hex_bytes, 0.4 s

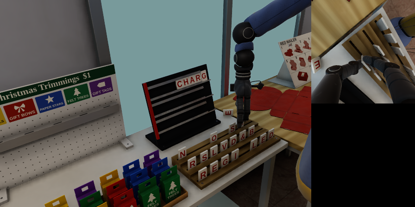R 329 557 947, -2 99 -10, -15 -10 -98, 22, tips 0 -10 175, 15 8 175, -15 63 178. Camera 627, -4 43 90, 100 9 0

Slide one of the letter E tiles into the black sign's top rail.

7F97F380D800800800F3C800800800800800800800800800
